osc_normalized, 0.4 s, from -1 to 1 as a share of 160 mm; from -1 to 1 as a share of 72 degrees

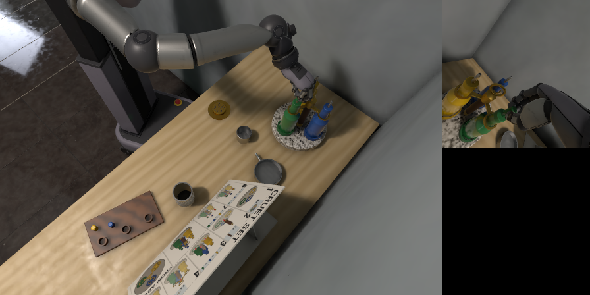R 673 -173 215, 10 -2 -99, 92 -38 10, 5, tips 13 31 104, 19 48 105, 5 49 105, -8 36 47. Base. Camera 614 -680 873, -13 40 -91, 95 32 0

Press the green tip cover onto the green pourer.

[0.006, -0.005, -0.039, 0.000, 0.000, 0.000, 1.00, 0.000, 0.000, 0.000, 0.000, 0.000, 0.000, 0.000, 0.000, 0.000, 0.000, 0.000, 0.000, 0.000, 0.000, 0.000]
